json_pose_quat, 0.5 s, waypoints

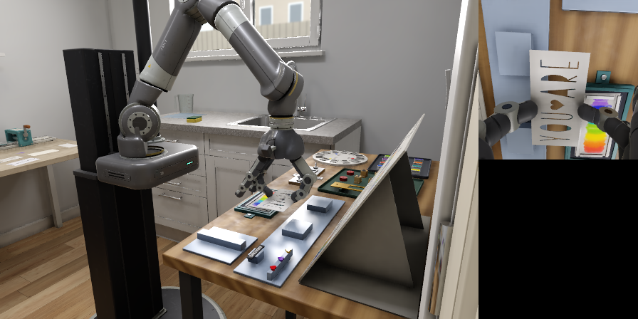R 528 22 63, 1 -1 -100, -100 0 -1, 51, tips 0 -39 164, 30 108 170, 0 36 166, -30 100 174. Camera 864 -718 379, -51 82 -26, 85 52 -2
{"arm": {"position": [0.528, 0.022, 0.063], "rotation": [0.002, -0.709, 0.706, -0.006], "gripper": 0.051, "thumb": [0.000, -0.039, 0.164], "index": [0.030, 0.108, 0.170], "middle": [0.000, 0.036, 0.166], "ring": [-0.030, 0.100, 0.174]}}

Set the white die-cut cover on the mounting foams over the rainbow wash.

{"arm": {"position": [0.455, 0.089, 0.050], "rotation": [-0.001, -0.709, 0.706, -0.004], "gripper": 0.036, "thumb": [0.000, -0.036, 0.163], "index": [0.030, 0.109, 0.170], "middle": [0.000, 0.031, 0.164], "ring": [-0.030, 0.100, 0.175]}}
